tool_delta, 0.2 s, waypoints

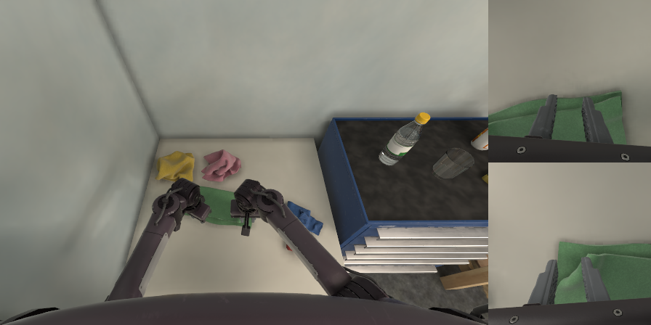R 13 786 310, 0 100 4, -100 0 1, 28. L -166 793 318, 1 100 3, -88 -1 48, 29. Base. Head 0 54. Camera 1643, 0 81 58, 100 0 0

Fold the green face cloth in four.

R500500500 L500494500500500485500 B500500500
